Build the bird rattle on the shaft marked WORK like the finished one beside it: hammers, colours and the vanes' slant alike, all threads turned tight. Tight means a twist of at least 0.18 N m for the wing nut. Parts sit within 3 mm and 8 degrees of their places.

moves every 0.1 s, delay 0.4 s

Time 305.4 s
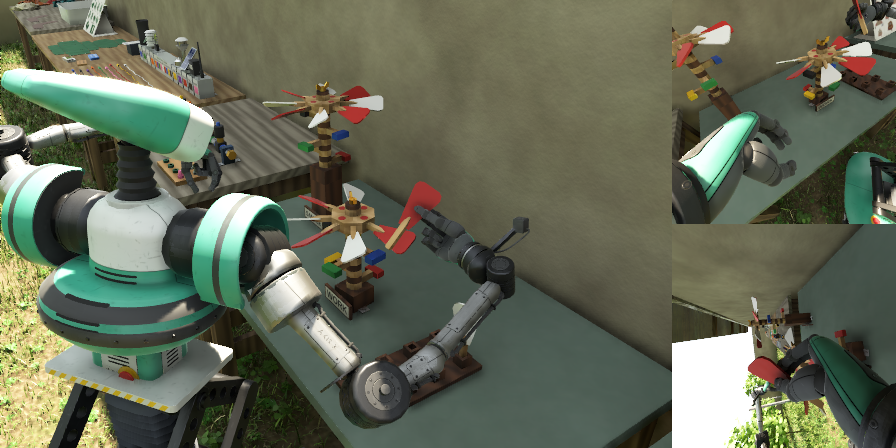C529 R540638514424451542514551585000t515539624i524553625m507553625r490543556l478542551e509670414 L410656584513591459405499469024t515473624i524434626m506434626r490460566l479461559e314616548

R517506551487493512500e514483557
R516509552486494511500e505488567
R511512550485494508500e497488570
R505515546486495505500
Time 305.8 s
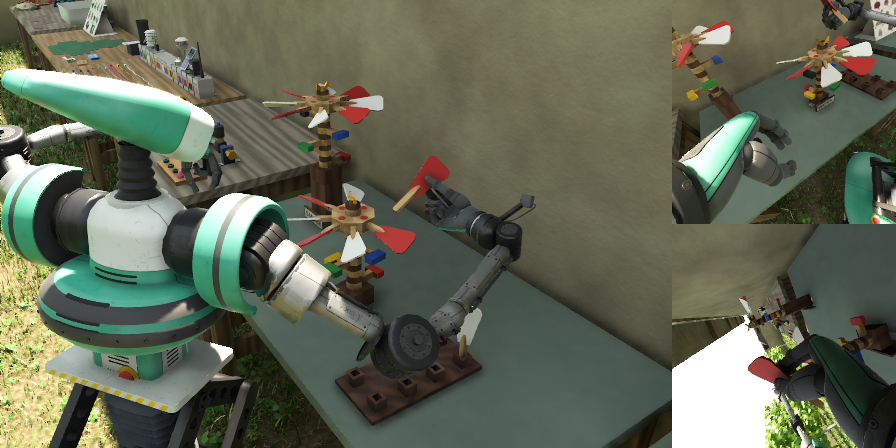C529 R548635538433439541487565575000t515539624i524553625m507553625r490543556l478542551e523665436 L410656584512591459405499469024t515473624i524434626m506434626r490460566l479461559e313616548

R501516542487496504500
R494522538485497502500
R483531536483499499500
R475534527485501497500
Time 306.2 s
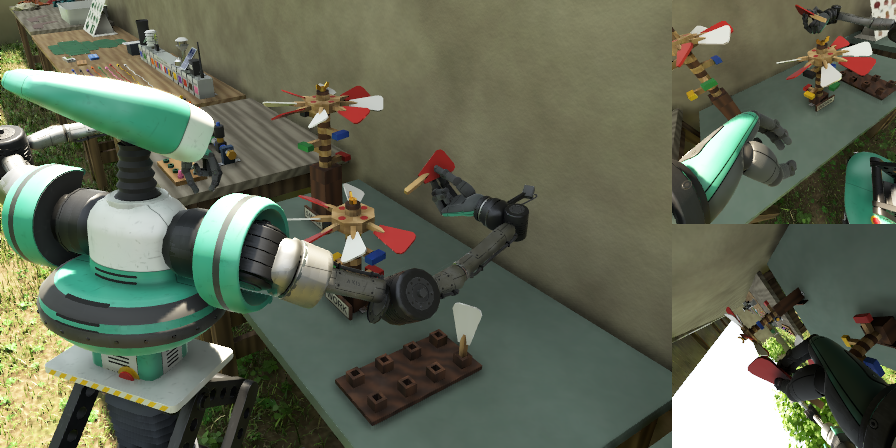C529 R554639559437438546469575559000t515539624i524553625m507553625r490543556l478542551e526659463 L410656584512591459405499469024t515473624i524434626m506434626r490460566l479461559e314616548

R471531513489502496500
R468527502492502496500
R470522498494502497500
R473518497495502498500
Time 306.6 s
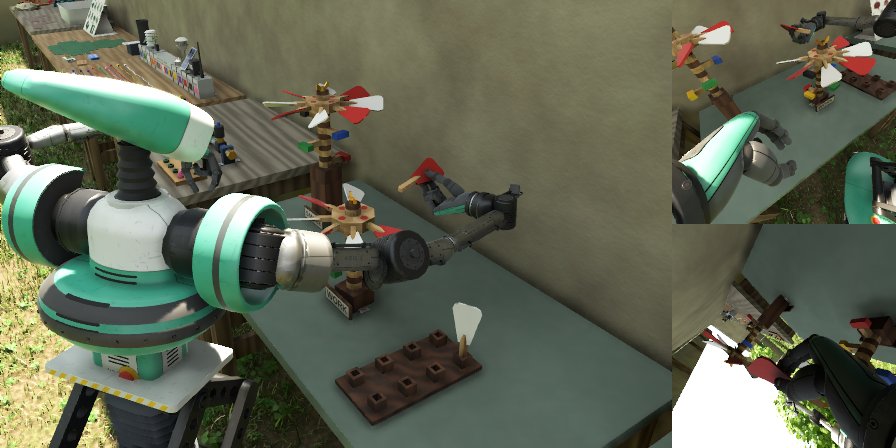C529 R550650576436448557466585540000t515539624i524553625m507553625r490543556l478542551e524650482 L410656584513591459405499469024t515473624i524434626m506434626r490460566l479461559e313616548

R483511497
R493504498499500499500
hold
hold
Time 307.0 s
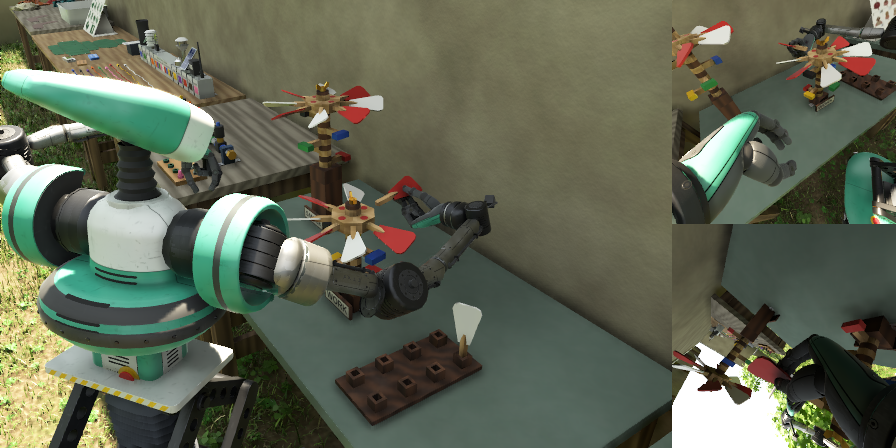C529 R536663578437458565471591530000t515539624i524553625m507553625r490543556l478542551e522664470 L410656584513591459405499469024t515473624i524434626m506434626r490460566l479461559e313616548

R500500500
R500500498
R500500496
R501500494499501500500t502512496
R501500494
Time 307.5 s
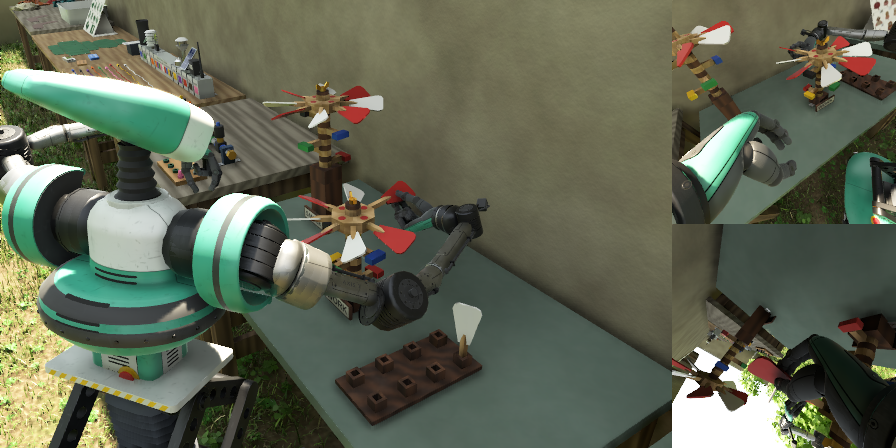C529 R534664577436459566472591529000t515539624i524553625m507553625r490543556l478542551e522665468 L410656584513590459405499469024t515473624i524434626m506434626r490460566l479461559e313616548

R500499495500501499500
R498499495
R497500495
R496500496
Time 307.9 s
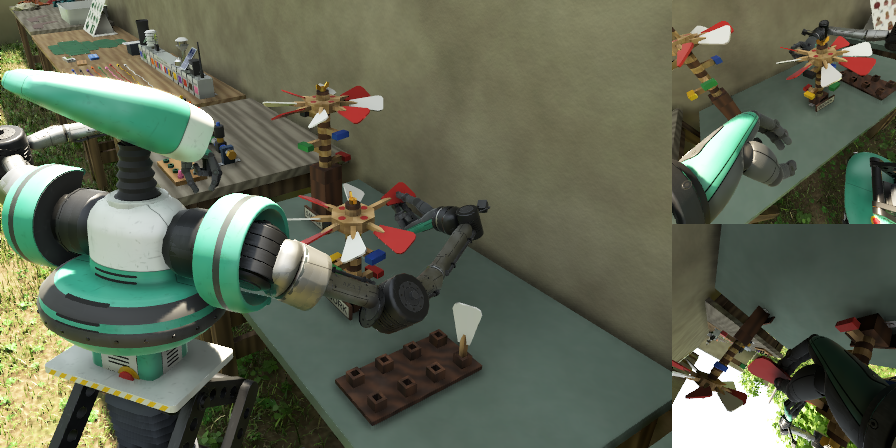C529 R534664576437460566472592529000t515539624i524553625m507553625r490543556l478542551e522665466 L410656584513590459405499469024t515473624i524434626m506434626r490460566l479461559e313616548

R496500496
R496499496
R496500496
R496499496
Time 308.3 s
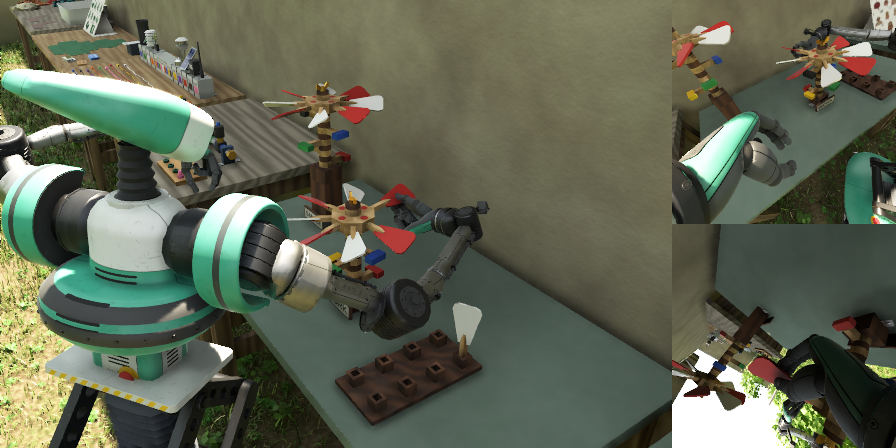C529 R533664574437460567473592529000t515539624i524553625m507553625r490543556l478542551e523666463 L410656584513590459405499469024t515473624i524434626m506434626r490460566l479461559e313616548

R496500496
R496500496
R496500496
R496499496
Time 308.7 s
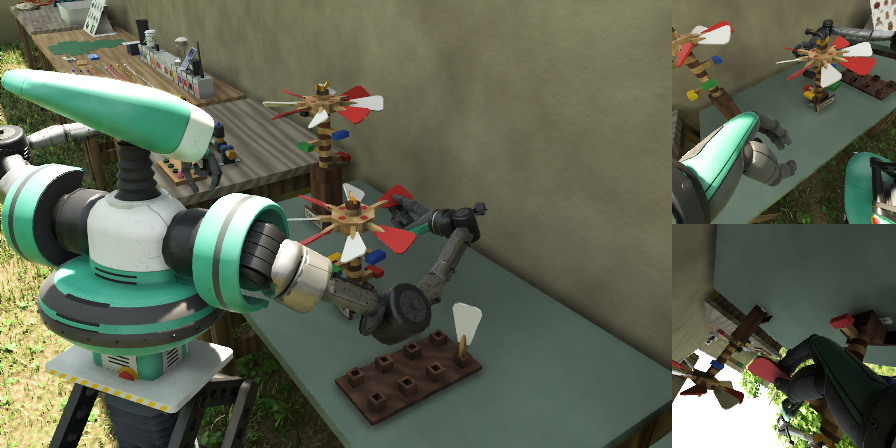C529 R532664572437460567473592529000t515539624i524553625m507553625r490543556l478542551e522667460 L410656584513590459405499469024t515473624i524434626m506434626r490460566l479461559e313616548

R496499496
R496499496
R496500496e502498493
R496499496
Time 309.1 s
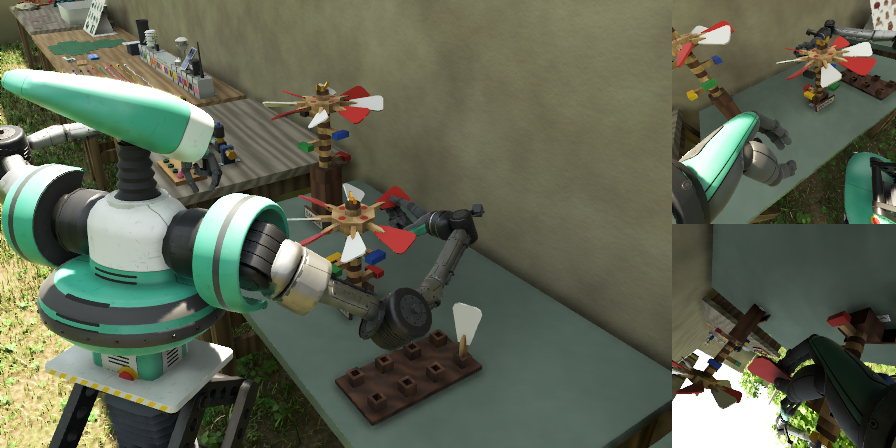C529 R530664571437460567473592529000t515539624i524553625m507553625r490543556l478542551e522667458 L410656584513590459405499469024t515473624i524434626m506434626r490460566l479461559e313616548

R496500496
R496500496
R496499496
R495500495
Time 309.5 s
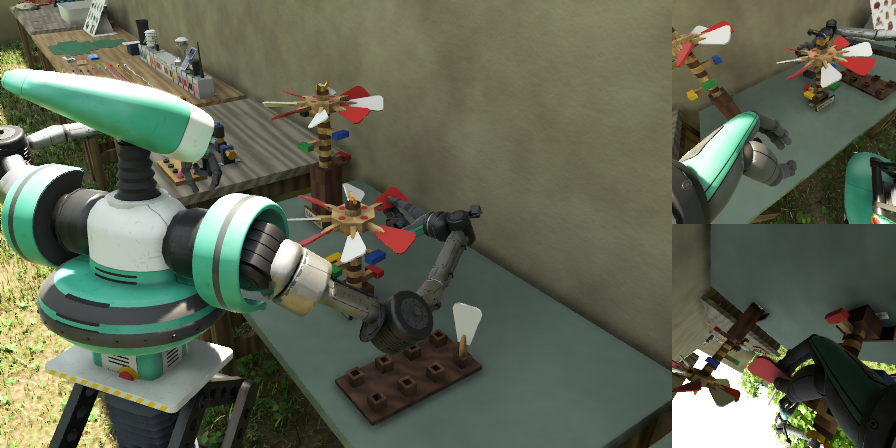C529 R528664569437460567473592529000t515539624i524553625m507553625r490543556l478542551e523667454 L410656584513590459405499469024t515473624i524434626m506434626r490460566l479461559e313616548

R494500495
R500499501t498512495i499495498
R503499503
hold
